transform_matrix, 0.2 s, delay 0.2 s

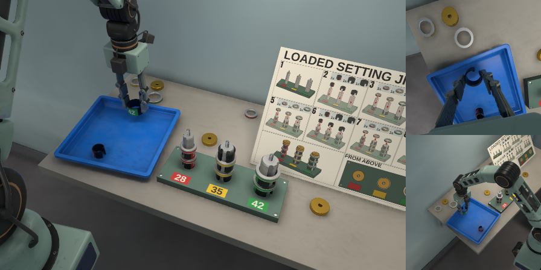R 544 2 65, 1 -1 -100, -15 -99 0, 47. Base. Camera -133 -333 653, 70 14 -70, 22 -98 2
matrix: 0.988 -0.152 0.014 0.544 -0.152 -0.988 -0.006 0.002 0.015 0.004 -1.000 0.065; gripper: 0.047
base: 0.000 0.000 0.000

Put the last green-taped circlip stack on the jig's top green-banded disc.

matrix: 0.941 -0.339 0.009 0.519 -0.339 -0.941 -0.006 -0.049 0.010 0.003 -1.000 0.141; gripper: 0.037
